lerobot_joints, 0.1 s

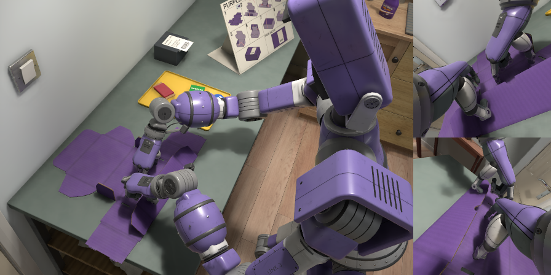R joints 58 19 -38 75 64 -73 -51, 523 -48 15, 2 0 -100, 22 98 1, 61, tips 7 -5 123, 11 98 125, 6 45 63, -11 43 57. L joints 42 20 -41 105 5 -70 37, 519 50 38, 17 -3 -98, -97 17 -17, 29, tips 16 -17 106, 16 -78 107, 6 -44 75, -10 -41 66. Torso joints 487. Base. Camera 265 602 994, 9 -66 -75, -97 -22 8
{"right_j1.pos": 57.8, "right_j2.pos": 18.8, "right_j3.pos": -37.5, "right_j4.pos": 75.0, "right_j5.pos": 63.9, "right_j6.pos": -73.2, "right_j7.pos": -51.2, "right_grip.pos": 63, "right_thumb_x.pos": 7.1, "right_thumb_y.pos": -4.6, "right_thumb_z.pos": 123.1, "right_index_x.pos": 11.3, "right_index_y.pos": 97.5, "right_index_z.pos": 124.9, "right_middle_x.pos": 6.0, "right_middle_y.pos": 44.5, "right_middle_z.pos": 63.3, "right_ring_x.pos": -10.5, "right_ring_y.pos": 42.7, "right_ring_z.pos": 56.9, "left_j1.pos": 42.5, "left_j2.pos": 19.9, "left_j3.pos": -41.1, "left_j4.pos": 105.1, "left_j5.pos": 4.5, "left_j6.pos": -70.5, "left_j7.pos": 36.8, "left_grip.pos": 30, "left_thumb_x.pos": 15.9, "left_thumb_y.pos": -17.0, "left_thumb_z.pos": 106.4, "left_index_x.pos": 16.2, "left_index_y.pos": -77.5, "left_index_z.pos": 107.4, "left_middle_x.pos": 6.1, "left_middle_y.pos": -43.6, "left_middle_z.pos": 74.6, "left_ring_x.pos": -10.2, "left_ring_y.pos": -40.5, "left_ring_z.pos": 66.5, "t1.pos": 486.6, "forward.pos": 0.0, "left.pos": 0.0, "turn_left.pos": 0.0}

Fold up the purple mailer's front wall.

{"right_j1.pos": 57.4, "right_j2.pos": 18.3, "right_j3.pos": -37.9, "right_j4.pos": 72.9, "right_j5.pos": 64.1, "right_j6.pos": -72.8, "right_j7.pos": -52.5, "right_grip.pos": 48, "right_thumb_x.pos": 15.1, "right_thumb_y.pos": 1.4, "right_thumb_z.pos": 125.1, "right_index_x.pos": 15.3, "right_index_y.pos": 92.5, "right_index_z.pos": 125.9, "right_middle_x.pos": 6.0, "right_middle_y.pos": 44.5, "right_middle_z.pos": 65.3, "right_ring_x.pos": -10.5, "right_ring_y.pos": 41.7, "right_ring_z.pos": 57.9, "left_j1.pos": 42.5, "left_j2.pos": 19.8, "left_j3.pos": -41.1, "left_j4.pos": 103.7, "left_j5.pos": 4.2, "left_j6.pos": -69.0, "left_j7.pos": 36.7, "left_grip.pos": 30, "left_thumb_x.pos": 14.9, "left_thumb_y.pos": -16.0, "left_thumb_z.pos": 106.4, "left_index_x.pos": 16.0, "left_index_y.pos": -78.3, "left_index_z.pos": 107.5, "left_middle_x.pos": 6.1, "left_middle_y.pos": -43.6, "left_middle_z.pos": 74.7, "left_ring_x.pos": -10.2, "left_ring_y.pos": -40.5, "left_ring_z.pos": 66.6, "t1.pos": 485.3, "forward.pos": -0.1, "left.pos": 0.0, "turn_left.pos": 0.0}
